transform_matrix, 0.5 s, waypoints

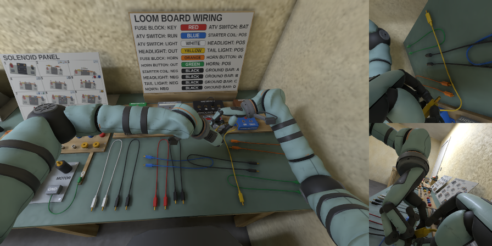R 446 -136 138, -36 51 -78, 32 85 41, 13, tips 13 22 105, 12 57 105, 6 37 62. L 442 -129 117, 71 -26 -66, 54 80 26, 0, tips 16 -30 90, 15 -48 91, 6 -38 52. Base. Head -3 43. Camera 123 -6 544, 67 -4 -74, -5 -100 0
right matrix: -0.876 0.318 -0.362 0.446 0.098 0.854 0.511 -0.136 0.472 0.412 -0.779 0.138; gripper: 0.013; thumb: 0.013 0.022 0.105; index: 0.012 0.057 0.105; middle: 0.006 0.037 0.062
left matrix: -0.458 0.537 0.708 0.442 0.540 0.801 -0.258 -0.129 -0.706 0.264 -0.657 0.117; gripper: 0.000; thumb: 0.016 -0.030 0.090; index: 0.015 -0.048 0.091; middle: 0.006 -0.038 0.052
base: 0.000 0.000 0.000
head: -0.052 0.748

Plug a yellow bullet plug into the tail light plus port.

right matrix: -0.876 0.318 -0.362 0.445 0.098 0.854 0.511 -0.136 0.471 0.413 -0.779 0.138; gripper: 0.000; thumb: 0.013 0.031 0.105; index: 0.014 0.048 0.105; middle: 0.005 0.037 0.063
left thumb: 0.018 -0.047 0.080; index: 0.019 -0.030 0.079; middle: 0.006 -0.038 0.053
